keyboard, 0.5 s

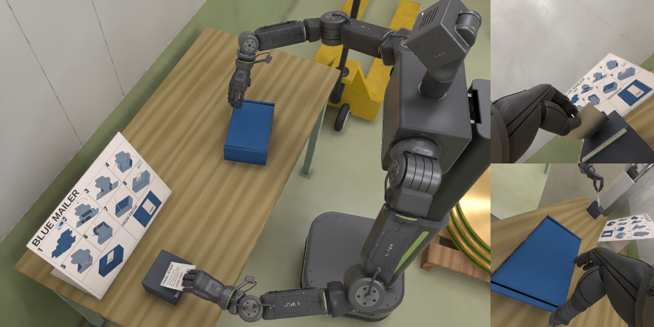R 4 1182 1081, 5 99 13, -36 14 -92, 81, tips 12 -12 102, 18 90 104, 4 91 104, -11 92 101, -24 89 85. L -148 1184 401, -70 63 33, 57 77 -27, 0, tips 14 -34 103, 18 -43 104, 3 -42 105, -10 -39 102, -23 -39 92. Base. Camera 1328, 1 83 55, 100 -1 0

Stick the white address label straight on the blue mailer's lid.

L> d23 r43 w63 k1 q2 l3 thumb -1 0 0
